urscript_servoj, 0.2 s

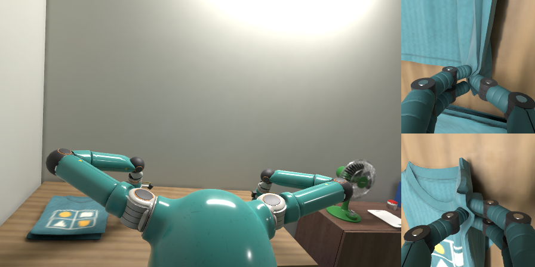R joints 130 113 -100 134 85 -69 -127, 439 -357 76, 33 -2 -94, -94 5 -33, 0, tips 0 -8 145, 12 8 146, -12 7 146. L joints 123 92 -89 131 -95 71 -115, 476 250 76, 32 -2 -95, -95 6 -32, 0, tips 0 11 145, 12 -4 147, -12 -4 146. Torso joints 356. Base. Camera -681 251 669, 96 -23 -18, -21 -97 14
servoj([2.2622, 1.9728, -1.7479, 2.3415, 1.4874, -1.2036, -2.2178]) # right
rq_move(255) # right
set_thumb([0.000, -0.008, 0.145]) # right
set_index([0.012, 0.008, 0.146]) # right
set_middle([-0.012, 0.007, 0.146]) # right
servoj([2.1412, 1.6141, -1.5452, 2.2893, -1.6658, 1.2463, -2.0145]) # left
rq_move(255) # left
set_thumb([0.000, 0.011, 0.145]) # left
set_index([0.012, -0.004, 0.147]) # left
set_middle([-0.012, -0.004, 0.146]) # left
set_torso([0.356])
set_base([0.000, 0.000, 0.0000])

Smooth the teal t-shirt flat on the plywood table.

servoj([2.2296, 2.0003, -1.7628, 2.3865, 1.4596, -1.1800, -2.2007]) # right
set_thumb([0.000, 0.014, 0.133]) # right
set_index([0.012, -0.009, 0.138]) # right
set_middle([-0.012, -0.009, 0.138]) # right
servoj([2.1093, 1.6323, -1.5554, 2.3413, -1.6971, 1.2300, -1.9798]) # left
set_thumb([0.000, -0.012, 0.133]) # left
set_index([0.012, 0.014, 0.137]) # left
set_middle([-0.012, 0.012, 0.137]) # left
